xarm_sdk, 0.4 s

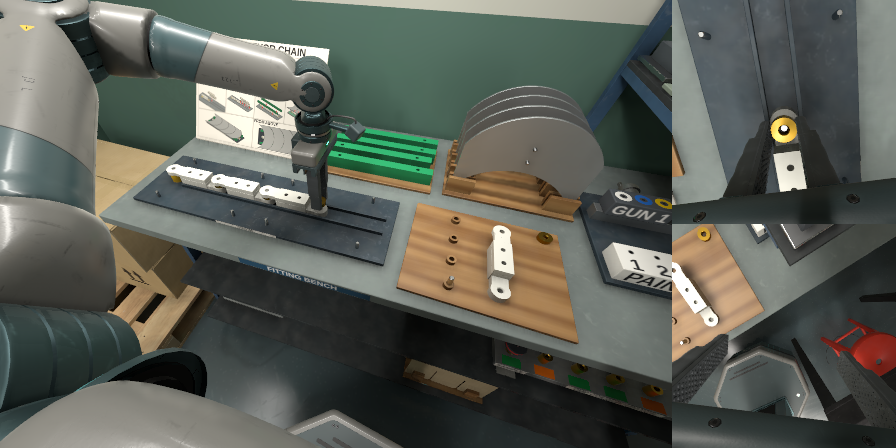R 420 -282 312, 7 -10 -99, -54 -84 4, 128. L 551 282 58, 0 -1 -100, -99 -13 0, 28. Base. Head 26 48. Camera 126 34 512, 61 29 -74, 43 -90 0
right.set_servo_cartesian([419.6, -281.8, 312.0, 177.5, -6.6, -32.6])
right.set_gripper_position(850)
left.set_servo_cartesian([550.6, 282.4, 58.1, -179.8, -0.3, -82.5])
left.set_gripper_position(188)
base.move(0.0, 0.0, 0.0)
head.move(25.7, 47.6)

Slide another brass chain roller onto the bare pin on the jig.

right.set_servo_cartesian([419.7, -281.8, 312.0, 177.6, -6.6, -32.6])
left.set_servo_cartesian([550.2, 282.5, 46.6, -179.8, -0.3, -82.5])
left.set_gripper_position(0)
